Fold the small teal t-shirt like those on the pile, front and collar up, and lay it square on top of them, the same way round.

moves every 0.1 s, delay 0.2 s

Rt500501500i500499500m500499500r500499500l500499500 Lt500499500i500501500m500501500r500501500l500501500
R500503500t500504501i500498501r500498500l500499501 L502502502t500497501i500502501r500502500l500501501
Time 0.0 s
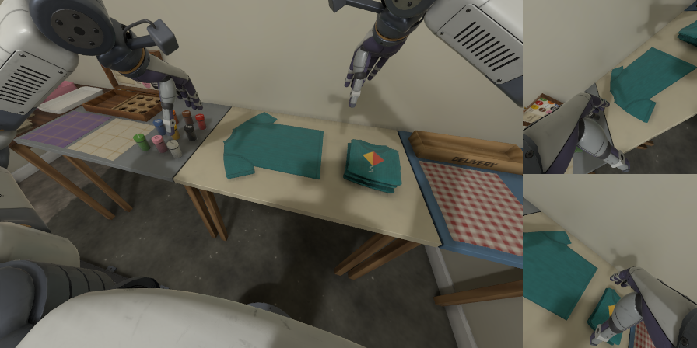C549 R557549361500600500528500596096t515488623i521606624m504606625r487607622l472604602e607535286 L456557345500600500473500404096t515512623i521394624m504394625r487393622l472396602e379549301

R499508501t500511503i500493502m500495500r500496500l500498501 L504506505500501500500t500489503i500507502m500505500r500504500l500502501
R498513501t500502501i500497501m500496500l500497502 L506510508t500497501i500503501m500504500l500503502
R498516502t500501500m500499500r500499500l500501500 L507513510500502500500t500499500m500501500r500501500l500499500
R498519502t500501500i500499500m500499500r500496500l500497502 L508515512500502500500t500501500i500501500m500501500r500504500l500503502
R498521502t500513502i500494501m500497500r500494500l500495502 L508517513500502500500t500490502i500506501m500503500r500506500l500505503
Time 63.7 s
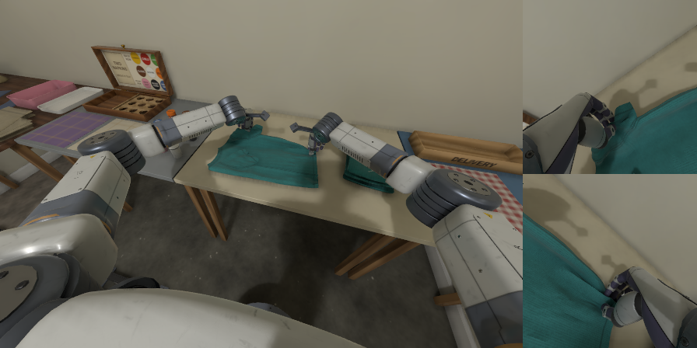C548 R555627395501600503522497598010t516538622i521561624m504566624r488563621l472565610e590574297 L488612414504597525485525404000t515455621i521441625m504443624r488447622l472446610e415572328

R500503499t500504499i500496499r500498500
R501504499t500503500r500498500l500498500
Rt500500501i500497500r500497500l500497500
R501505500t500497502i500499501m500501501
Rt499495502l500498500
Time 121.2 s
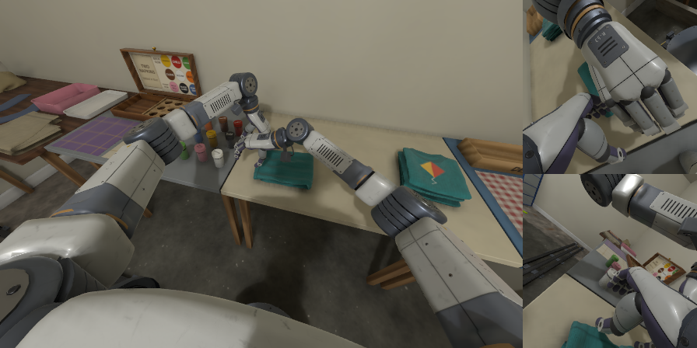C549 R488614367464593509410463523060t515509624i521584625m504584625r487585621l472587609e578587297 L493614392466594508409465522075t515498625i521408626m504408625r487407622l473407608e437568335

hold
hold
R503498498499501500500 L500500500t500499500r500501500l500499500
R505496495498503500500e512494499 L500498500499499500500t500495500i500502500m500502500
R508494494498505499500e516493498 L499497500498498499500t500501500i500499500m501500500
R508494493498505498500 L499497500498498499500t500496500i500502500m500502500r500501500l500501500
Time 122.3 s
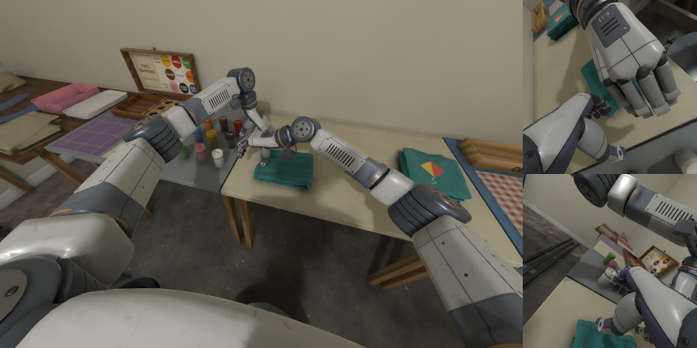C549 R492610364467594508412466533060t515509624i521584625m504584625r487585621l472587609e586583295 L492611392467594504408467520072t515496625i521409626m504410625r487409622l473408608e438567335

R511492491496508498500 L498496500497497500500t500498500m500502500r500502500l500502501
R511492491495509498500 L498496501497497499500t500494500i500504500m500502500
R511492490495509498500 L498496501496497499500t500500499i500502500m500502500r500502500l500502500
R510492490495510497500 L497495501496496500500t500496500l500501500
R510492491495510497500 L497495501496496500500t500501500r500502500l500501500
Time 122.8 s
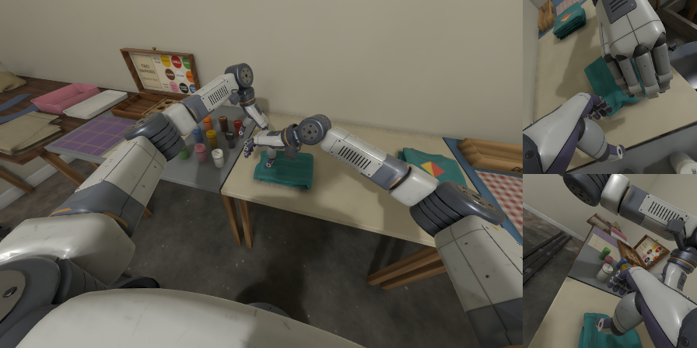C549 R498606359471595507417472548060t515509624i521584625m504584625r487585621l472587609e594578293 L491609392468595497406469517066t515493625i521412626m504412625r487411622l473410609e439566335

R509494491495510497500 L497496500496496499500i500501500m500501500
R509495492495511498500i500499500m500499500 L497497500496496499500t499500500i500499500m501500500r500502500l500502500
R508496492494513499500e508488498 L497498501496496499500t500495500i500502500m500501500
R507496493494515499500t500502500r500499500l500499500 L497498501496496499500t500499500i500503500m500503500r500502500l500502500
R507496493494517500500t500501500i500499500m500499500 L497499501497496499500t500495500m500502500
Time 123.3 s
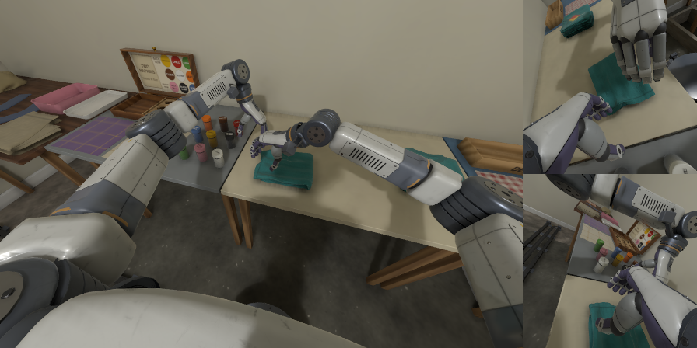C549 R503602354476597503426480565060t515509624i521584625m504584625r487585621l472587609e600573291 L490606392470594488405471513063t515492624i521413626m504413625r487414622l473412609e441564336

R506497493494518501500r500498500l500498500 L496499500498496500500t500501500i500502500m500502500
R507497493494518502500t500505500i500497500m500498500 L495500500498495500500
R506498493493518502500t500501500i500499500m500499500r500498500 L496500500498495499500t500501500i500499500r500501500l500501500
R506498493493519502500t500505500i500497500m500498500 L496501501498495499500i500501500m500501500
R505498494493519502500t500501500i500499500m500499500l500499500 L496500500498496499500i500500499r500501500l500501500
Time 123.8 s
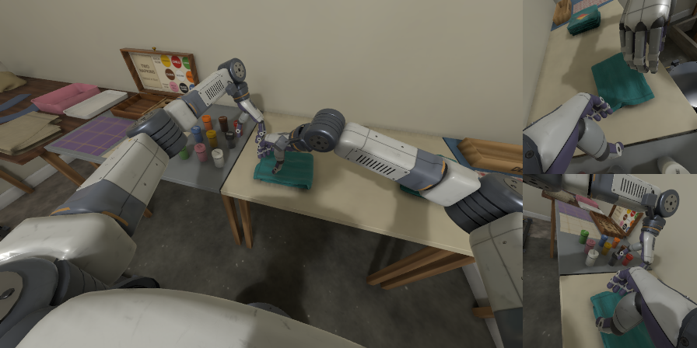C549 R507600351476597500449487585056t515511624i521583625m504583625r487583622l472585609e603570290 L488606392472594481404473507058t515489624i521416626m504416625r488416622l473414609e441564336

R504498495494519502500t500499500m500499500r500499500 L495500500498496499500t500495500i500503500m500501500r500501500
R504499495494519501500t500501500i500499500r500498500l500498500 L495500500499495499500t501500500i500501500r500502500l500501500
R503499496493519501500t500499500m500499500 L495501500499495499500t500496500i500503500m500502500e491498500
R502499497493519502500t500501500 L495501500499496499500t500500499i500501500m500501500l500501500e492499499
R501500498494519502500t500505500i500497500m500498500 L495500500498496499500t500501500m500502500
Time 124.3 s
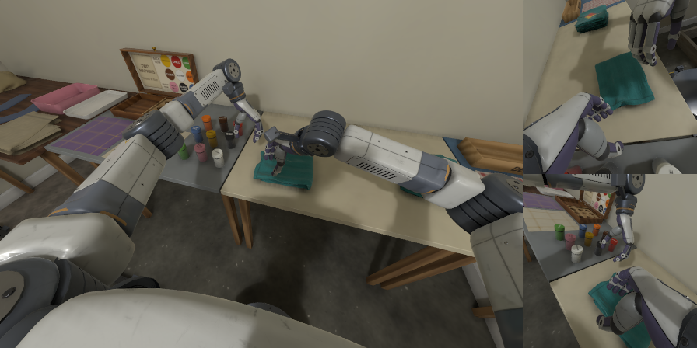C549 R509599347472596498480496598052t515513624i521580625m504581626r487581622l472583609e603570290 L486606392475594475403475500054t515487624i521418625m504417625r488417622l473416609e438565335

R501500499495519502500t501500500i500500501m500499500r500499500l500499500 L495500500498495499500t500501500i500501500m500501500r500501500l500501500
R500501500496518502500t500499500i500499500m500499500 L495500500498495499500i500501500m500501500
R499501501498518503500t500498500e490499506 L496500500499496499500t500499500r500501500
R497502502499517503500 L496500499499496499500m500501500
R496502503499517503500t500501500m500499500 L495500499499496499500r500501500l500501500
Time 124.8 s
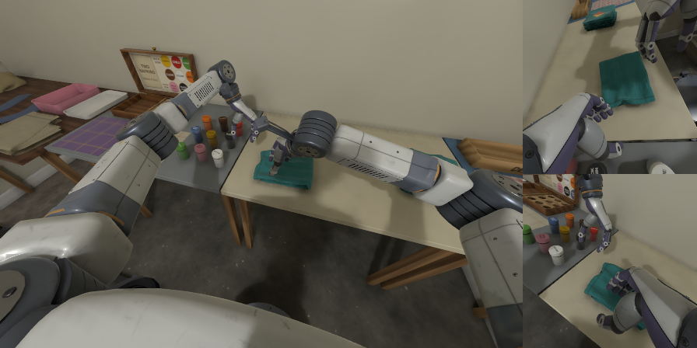C549 R510599347467595499513506599049t515515624i521579626m504580626r487580622l472581609e599570293 L484606391479593471403476493053t515487624i521420625m504419625r488419622l473417609e435565335

R495503504498516503500 L495500500499496499500t500495500i500503500m500502500
R494503505498516503500 L495501500498496499500t500499500i500501500m500501500r500501500
R494503505499515502500 L496501500498496499500t500495500i500503500m500502500
R493503506499515502500t500501500m500499500r500499500l500499500 L496501500t500501500i500500501m500501500r500501500l500501500
R492504506499514502500 L496501500499497500500i500499500
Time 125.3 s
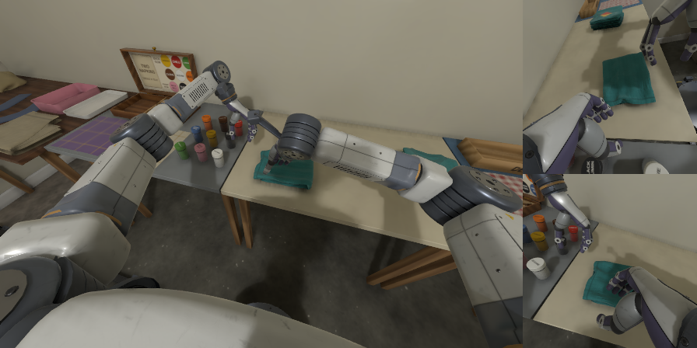C549 R508600349463593507541510590048t515515624i521578625m504579626r487580622l472581609e593571296 L482606391483593468403478487048t515484624i521422625m504421625r488420622l473418609e432566334

R492504507499513502500 L496501499499497499500t500502500i500499500
R493504506499513502500e484500506 L496500499499496499500
R492503506499512502500i500499500 L496500499499497499500i500501500m500501500r500501500l500501500
R493503507500511502500 L496500500499497500500
R493503507500510502500 L497500500499498500500t500499500
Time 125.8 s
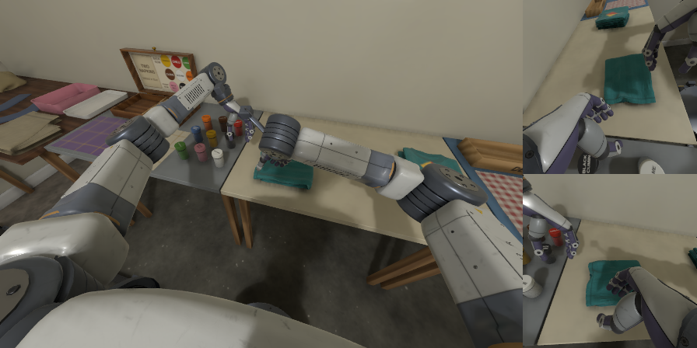C549 R504602352462591514562513577047t515516624i521578625m504578626r487579622l472580609e584572299 L480606391486593465404478481048t515485624i521421626m504421625r488421622l473419609e429567333

R493503506499509502500 L498500500499498499500
R494503505499509502500r500499500 L498501500499498499500
R494503505499508501500 L497501500
R495503505500506501500 L498500500500498500500
R497501503500504501500 L499500500
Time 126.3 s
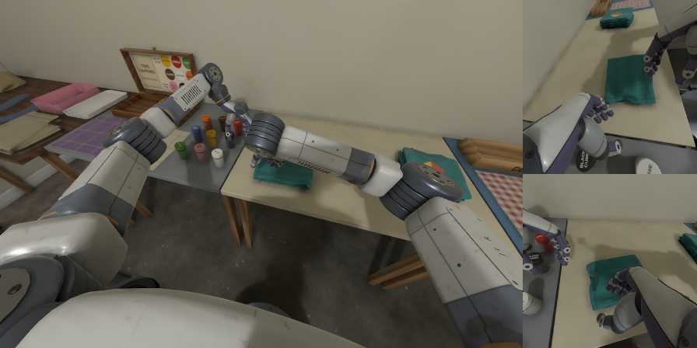C549 R501603355462590520574517565046t515516624i521577625m504578626r487579622l472580609e577573301 L478606390489592462405479478047t515484624i521422626m504422625r488421622l473420609e427568333

hold
hold
hold
B500500497
B500502487
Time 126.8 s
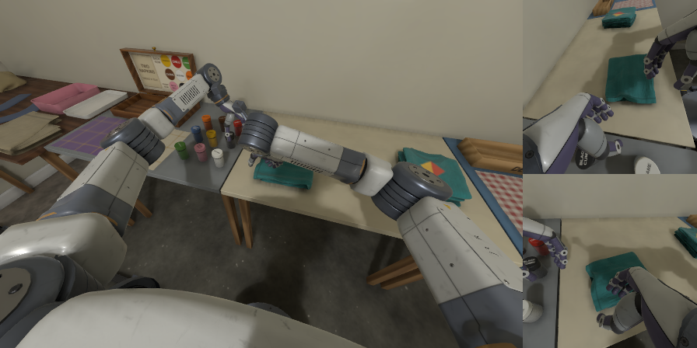C549 R499604357462590522578518560046t515516624i521577625m504578626r488578622l472580609e574574302 L478606391489592462405479476047t515484624i521422626m504422625r488421622l473420609e426568333

B500506472
B500509457
L500500500 B500511445
B499513436
B498514428
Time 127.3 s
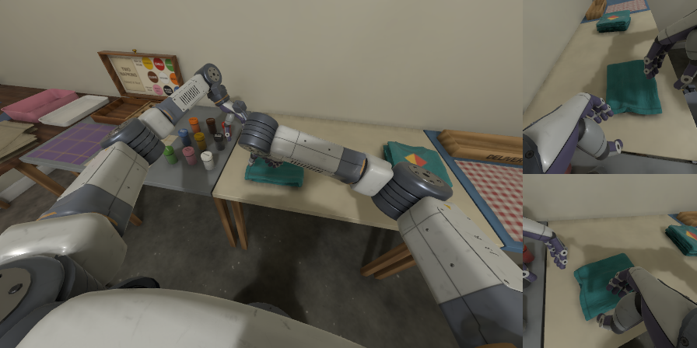C549 R499604357462590522578518560046t515516624i521577625m504578626r488578622l472580609e573574303 L478606391489592462405479476046t515484624i521422626m504422625r488421622l473420609e425568331

B498515426
B497514426
B496513430
B497511437
B497509445
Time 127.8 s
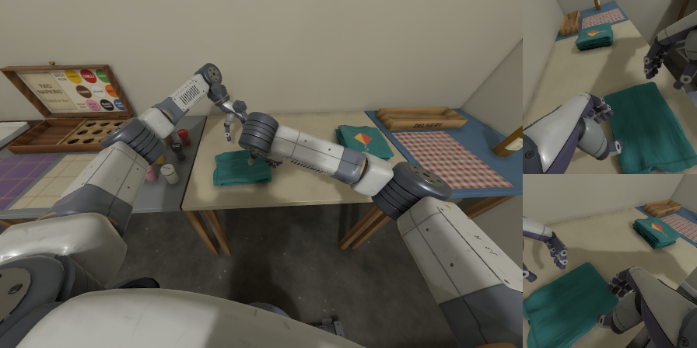C549 R499604356462590522578518560046t515516624i521577625m504578626r488578622l472580609e572574304 L478607390489592462405479476046t515484624i521422626m504422625r488421622l473420609e424568331

B496507456
B497505470
R499500500 B499503486
hold
hold
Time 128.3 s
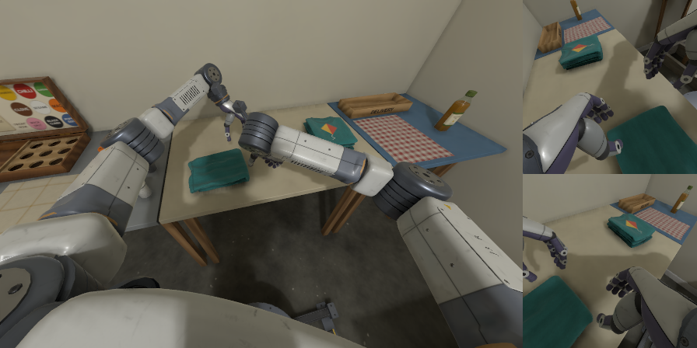C548 R499604357462590522578518560046t515516624i521577625m504578626r488578622l472580609e573574303 L478606391489592462405479476046t515484624i521422626m504422625r488421622l473420609e426568333

hold
hold
hold
R500500500
hold
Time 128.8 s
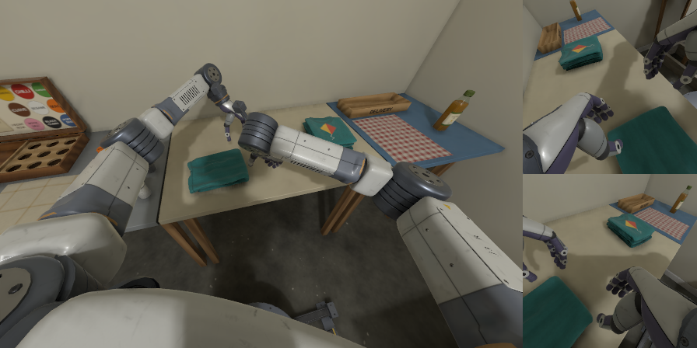C549 R499604357462590522578518560046t515516624i521577625m504578626r488578622l472580609e573574302 L478606391489592462405479476046t515484624i521422626m504422625r488421622l473420609e426568333

hold
R498501501500501500500
R495502502500503500500 L500501500
R493503502500504500500e492497502 L500502500
R492504502499504500500e491494503 L499503499500499500500
R492504503499505500500e490493503 L500503499
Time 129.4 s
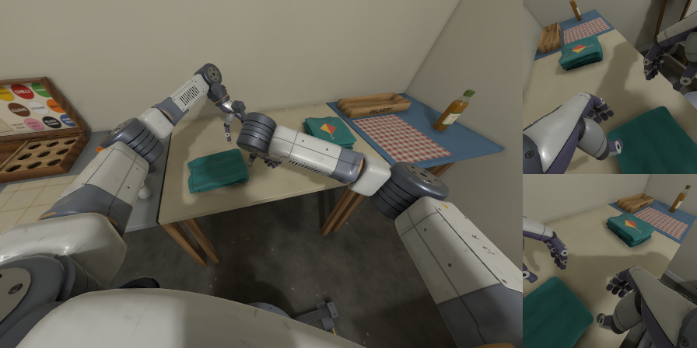C549 R498604357462590523579518559046t515516624i521577625m504578626r488578622l472580609e572574302 L478606390489592462405479476046t515484624i521422626m504422625r488421622l473420609e426568333

R491504504500506500500e488493503 L499503499
R490505504500506500500e486493503 L500504499
R489506503499506501500e485494503 L499505499500499500500
R490507503499507501500e484493503 L500506499
R490508504499508500500e483494502 L499506499
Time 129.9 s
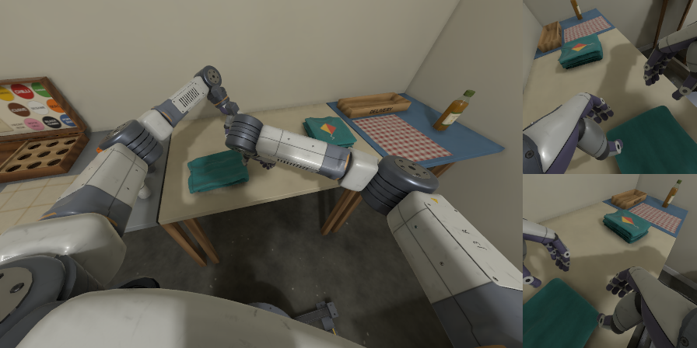C549 R494607359464590526584518552046t515516624i521577625m504578626r488578622l472580609e566571304 L478608390490592462405479475046t515484624i521422626m504422625r488421622l473420609e425569332

R490508504500508500500e481495502 L500507499500499500500
R491509504500508500500e483497501 L499508499
R492509503499508501500e484496501 L499508499
R493510501499508501500e486499500 L499508500500499500500
R494509501500508500500e486502499 L500508500
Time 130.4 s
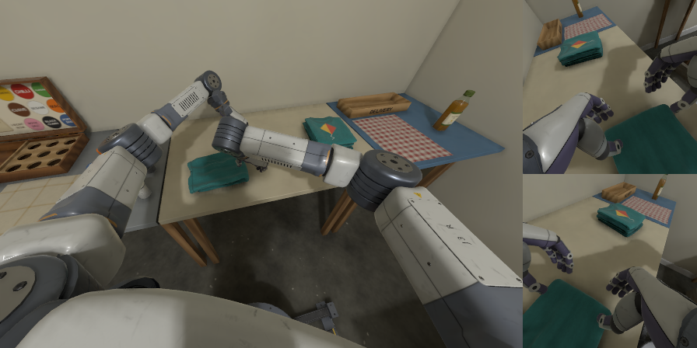C549 R489611361467590529590520540046t515516624i521577625m504578626r488578622l472580609e558568305 L477611390490592462406479474046t515484624i521422626m504422625r488421622l473420609e424571332

R495510500499508500500e485504499 L500509499
R496510501e490503499 L500509499
R497511501 L499510499
R497510501 L499510500
R497510500 L499510500
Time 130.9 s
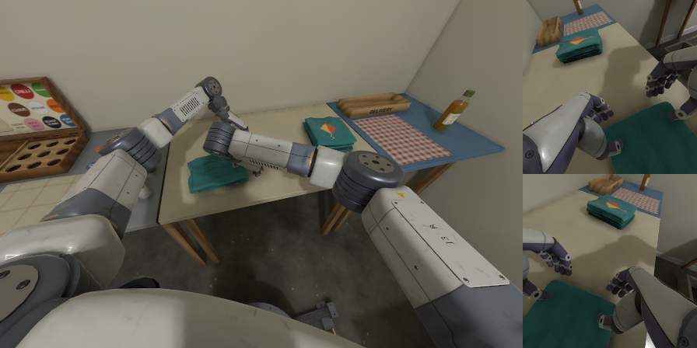C549 R486616361471590532594521528046t515516624i521577625m504578626r488578622l472580609e551569305 L477616389491592462406479473046t515484624i521422626m504422625r488421622l473420609e424573331

R498510500 L500510500
R499510500 L500510499
R499508500 L500509499
R499507500 L499507500
R499507500 L499506500
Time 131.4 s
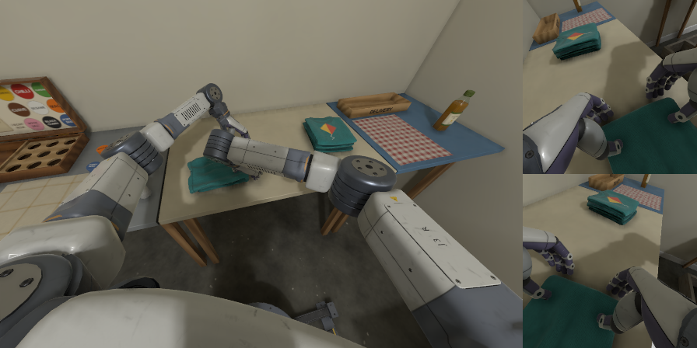C549 R485621362471590532594521528046t515516624i521577625m504578626r488578622l472580609e549571304 L477621389491592462406479473046t515484624i521422626m504422625r488421622l473420609e424576330

R500506500 L500506500
hold
hold
hold
hold
